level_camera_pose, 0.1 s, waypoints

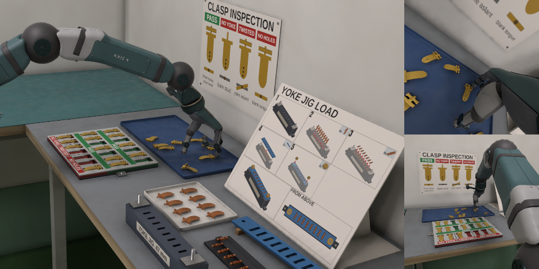R 34 644 1569, -17 98 -5, 95 18 27, 57, tips 15 -2 125, 15 96 125, 6 44 74. Base. Camera 672, 2 35 94, 100 -6 0
R508661642483598495595518527057t500500500i500500500m500500500 B500500500

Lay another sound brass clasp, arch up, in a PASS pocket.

R509660642488599493594514531047t500507498i500489493 B500500501
